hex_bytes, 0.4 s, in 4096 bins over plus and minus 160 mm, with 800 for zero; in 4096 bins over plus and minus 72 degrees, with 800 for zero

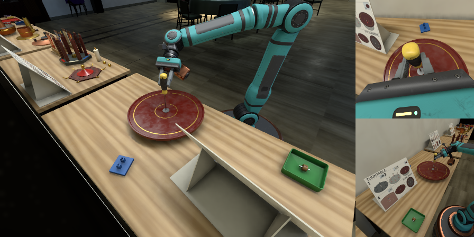R -71 394 686, -22 58 -79, -96 0 26, 31. Base. Camera 603, -1 67 74, 100 2 0

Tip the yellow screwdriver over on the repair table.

96E8117137FF8047F6C8C800800800
